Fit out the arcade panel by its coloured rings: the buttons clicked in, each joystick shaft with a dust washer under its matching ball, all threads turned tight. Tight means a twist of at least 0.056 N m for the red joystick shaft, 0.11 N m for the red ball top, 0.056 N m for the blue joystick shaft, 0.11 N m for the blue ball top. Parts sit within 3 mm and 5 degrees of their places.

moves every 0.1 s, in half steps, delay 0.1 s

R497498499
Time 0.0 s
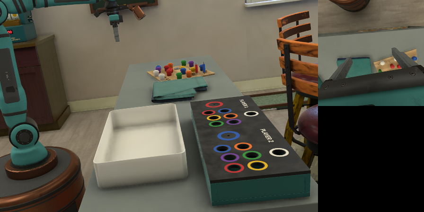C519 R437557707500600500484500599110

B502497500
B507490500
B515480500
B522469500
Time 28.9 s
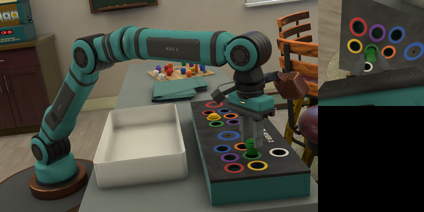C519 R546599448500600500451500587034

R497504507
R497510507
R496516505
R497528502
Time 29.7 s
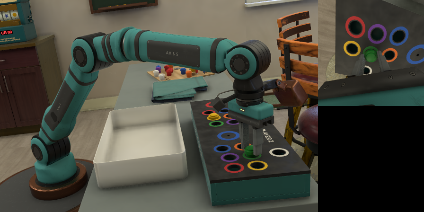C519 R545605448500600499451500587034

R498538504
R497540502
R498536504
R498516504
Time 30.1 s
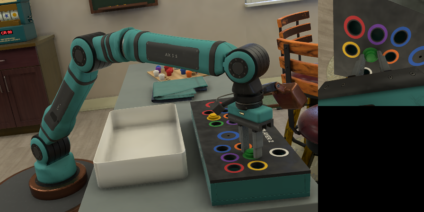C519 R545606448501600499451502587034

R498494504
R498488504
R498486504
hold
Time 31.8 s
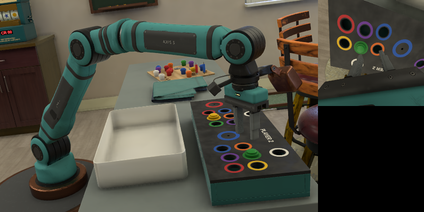C519 R545596459500600500451500587045

R490494657
R489496658
R489496658
R489496658
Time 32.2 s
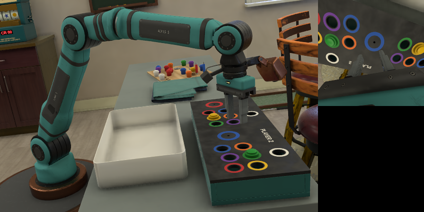C519 R543595483500600499451500587045

R489496658
R489496658
R489496658
R489496658
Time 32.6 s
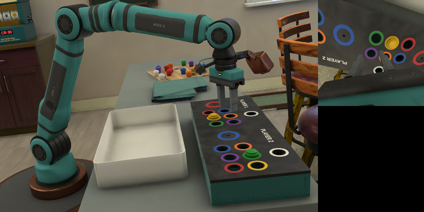C519 R542595505500600499451500587045

R489498658
R489496658
R489498658
R489496658
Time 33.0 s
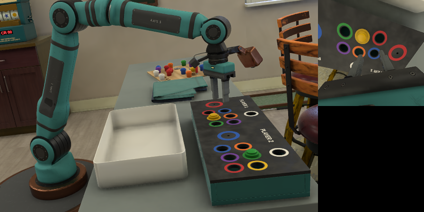C519 R540595532500600499451500587045

R489496658
R489496658
R489498658
R489496658
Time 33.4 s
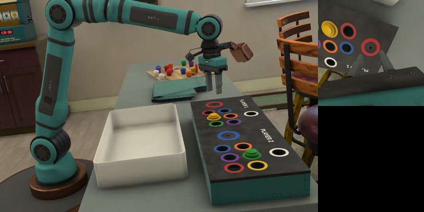C519 R538595556500600499451500587045

R490498657
R488496656
R488498656
R489496658
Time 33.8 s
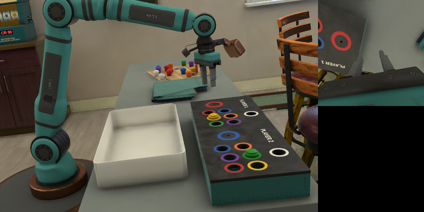C519 R537595581500600499451500587045

R489496658
R490496657
R490498657
R490498657
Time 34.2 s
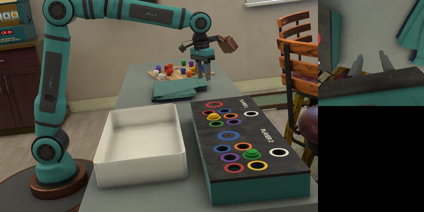C519 R535595605500600499451500587045

R489498658
R489498658
R490498657
R490498657
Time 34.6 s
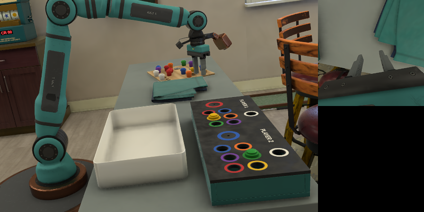C519 R533595630500600499451501587045

R489498655
R489498655
R489496655
R490498657
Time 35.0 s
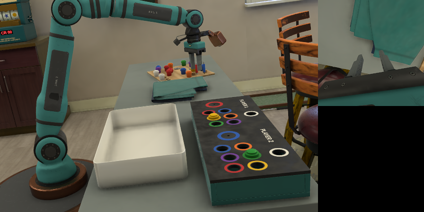C519 R532595654500600499451501587045

R489498655
R489498655
R489498655
R489498655
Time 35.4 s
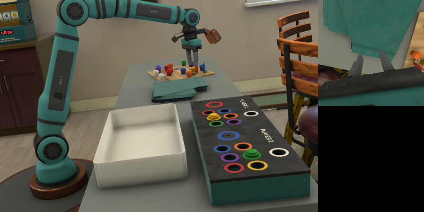C519 R530595678500600499451501587045

R489496655
R489500655
R491506654
R490526645
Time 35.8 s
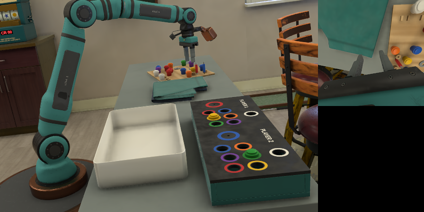C519 R529595703500600499451501587045

R489552634
R490570605
R493578569
R497564535
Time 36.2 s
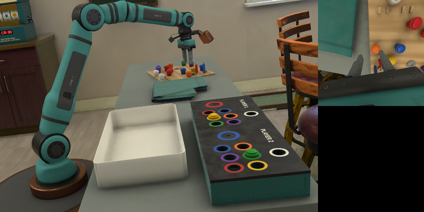C519 R527603723500600499451501587045

hold
R499516503
hold
hold
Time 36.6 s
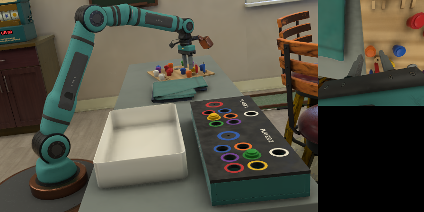C519 R527610726500600500451500587045

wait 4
R499496496
R498496494
hold
hold
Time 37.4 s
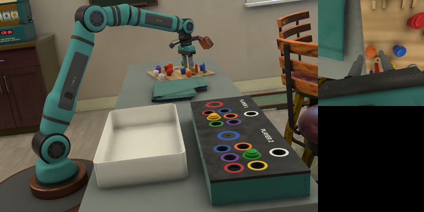C519 R527610726500600500451500587045

hold
R499512498
R499524498
R499532498
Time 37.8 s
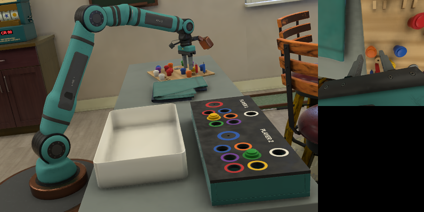C519 R527611726500600500451500587045

R499530498
R499518498
R499510498
R499502498
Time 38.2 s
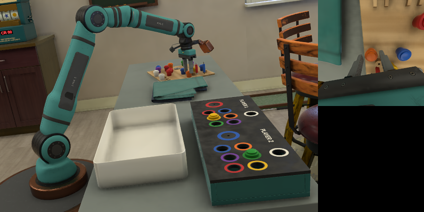C519 R527616726500600500451500587045

hold
R499496498500500500460
R499496498500500500460
R499496498500500500462
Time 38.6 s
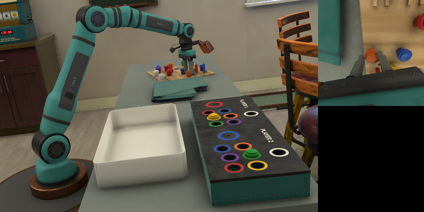C519 R527616726500600500451500587038

hold
R499492498
R498468497
R499440491
R499406469502498499500
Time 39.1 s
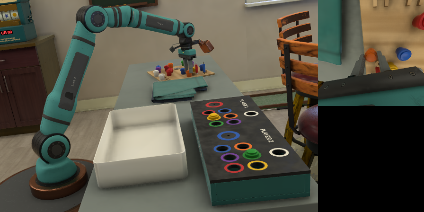C519 R527615726499600499451500587034

R502390444
R503396410500496500500
R504414382
R506442360500496500500
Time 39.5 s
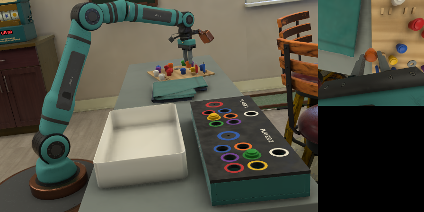C519 R528599717500600500450500587034

R507462350
R505478344500496500500
R505488344
R505494344
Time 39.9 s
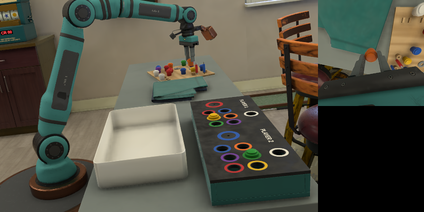C519 R529594694500600501449499586034

R507496343497496499500
R506498341
R506498341500496500500
R504498342500496500500
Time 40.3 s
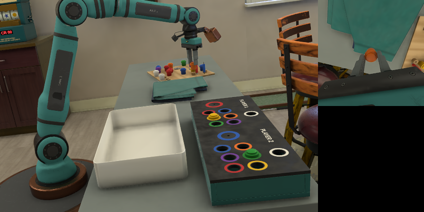C519 R531593673500600500447500585034

R504498342
R505496344
R505496344497496499500
R507496343
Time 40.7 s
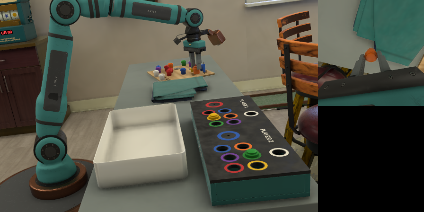C519 R532594646499600501446499584034

R507496343
R505498344500496500500
R505498344
R505498344500496500500
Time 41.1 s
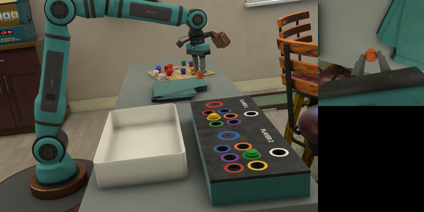C519 R533593621500600500444500583034

R505496344
R505498344497496499500
R506498345
R506498345497496499500
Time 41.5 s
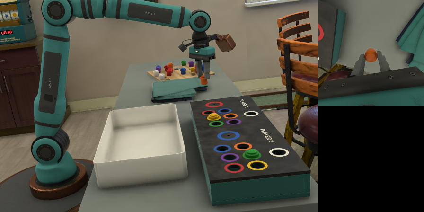C519 R535593597500600501443499582034

R506498345
R506496345500496500500
R506496345
R506496345500496500500
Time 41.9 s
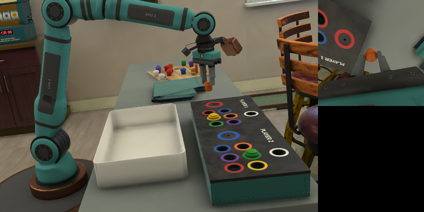C519 R536593573500600501441499581034

R505498344
R505498344497496499500
R505496344
R505496346497496499500
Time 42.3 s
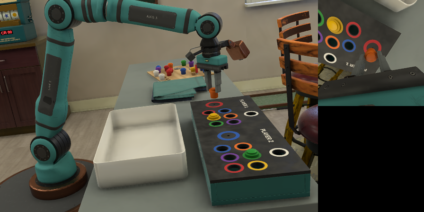C519 R538593548500600501440499580034

R505498346
R506496345498496501500
R506498345
R506496345
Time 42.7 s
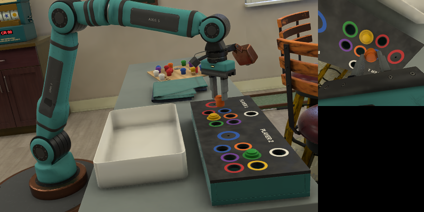C519 R539593524500600500438500579034

R505498346500496500500
R505496346
R505496346499496498500
R505496346
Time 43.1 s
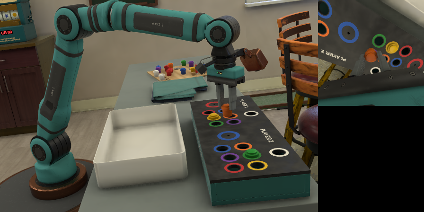C519 R541593500500600501437499577034

R505498346497496499500
R505502346
R505510354498496501500
R503522381
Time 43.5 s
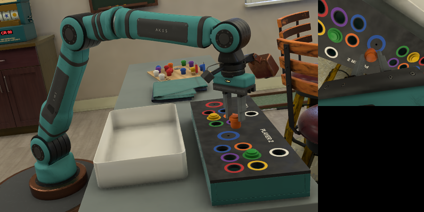C519 R542594476500600500435500576034

R502532415
R500526452499498498500
hold
hold
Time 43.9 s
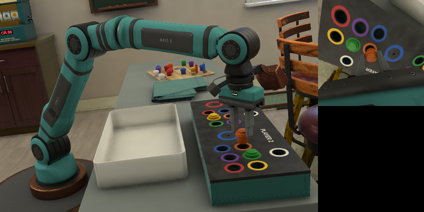C519 R543598462500600500434499575034

hold
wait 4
R498496504
hold
hold
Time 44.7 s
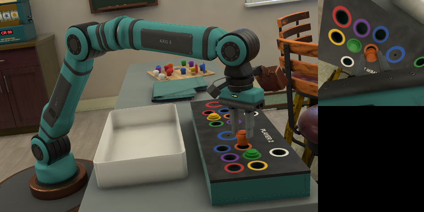C519 R543599461500600500434500575034

R498496504
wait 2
R497502502
R497506499
R497512499
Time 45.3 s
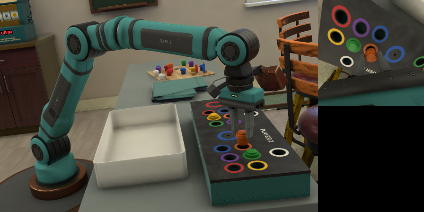C519 R543599462500600500434500575034

R498518501
R497528502
R497538502
R499544503
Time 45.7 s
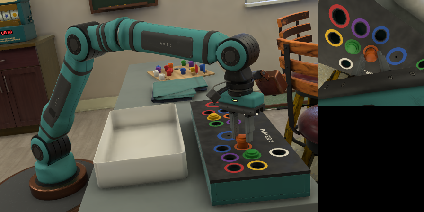C519 R543602462500600500434500575034

R498544501
R498538501
R498536504
R498538504
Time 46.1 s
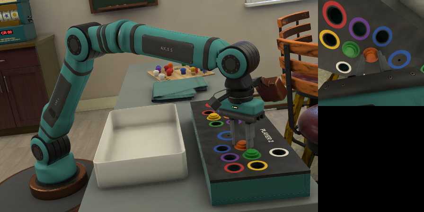C519 R543606461500600500434500575034

R498536504
R498516504
R498494504
R498488504
hold
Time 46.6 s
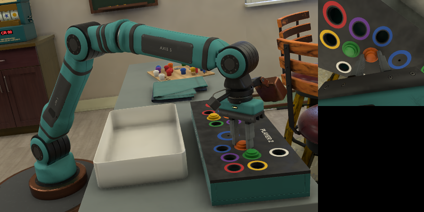C519 R543606461501600499434501575034

hold
hold
R498488504502500503511
hold
hold
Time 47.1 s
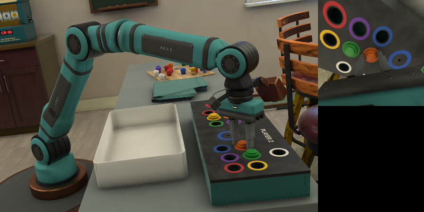C519 R543606462501600499434501575044

hold
R498492501
R497470502
R496444512
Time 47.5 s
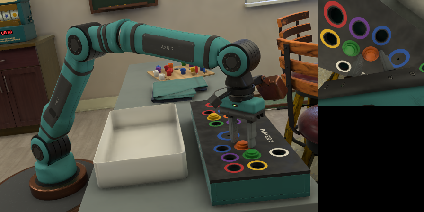C519 R543605462500600500434500575045

R488436548
R481442589
R472462626500502500500
R470478644
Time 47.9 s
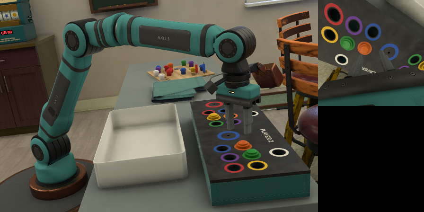C519 R541597469499600500434500575045

R469490649500504500500
R470494651
R469496649500504500500
R468496652
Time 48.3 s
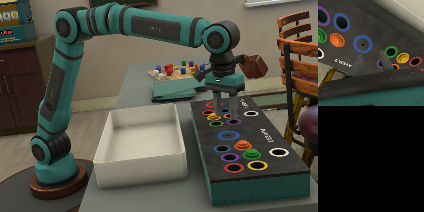C519 R537595492499600500436500577045

R468496652502504499500
R468496652502504499500
R468496652
R468498652
